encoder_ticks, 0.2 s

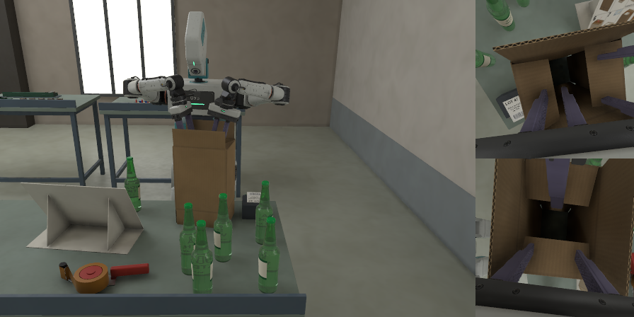R joints 106 4 -87 67 107 -88 -21, 502 66 1110, 2 22 -98, 100 -9 0, 88. L joints 107 44 -89 89 109 -91 42, 503 187 1107, 5 -23 -97, -10 -97 22, 30. Torso joints 394. Base. Camera 2000 506 1592, -93 -14 -34, -15 99 1
3252,2099,1059,2805,3270,1045,1809,88,3266,2553,1032,3065,3289,1011,2522,30,394,0,0,2048

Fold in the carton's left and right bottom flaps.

3243,2109,1033,2825,3260,1043,1811,88,3259,2563,1012,3082,3253,1011,2523,30,393,0,0,2048
